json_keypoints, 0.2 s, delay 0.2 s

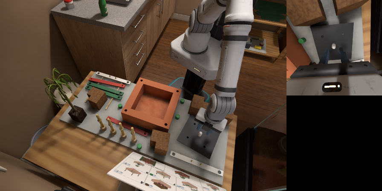R 457 353 91, 0 0 -100, -22 98 0, 34. Camera 857 387 797, -39 -42 -82, -72 70 -1
{"arm": {"points": [457.3, 352.9, 210.8, 462.6, 326.7, 90.8, 450.9, 379.1, 90.8]}}

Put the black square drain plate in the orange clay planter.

{"arm": {"points": [457.1, 351.5, 191.7, 463.7, 325.3, 71.8, 451.5, 377.6, 71.7]}}
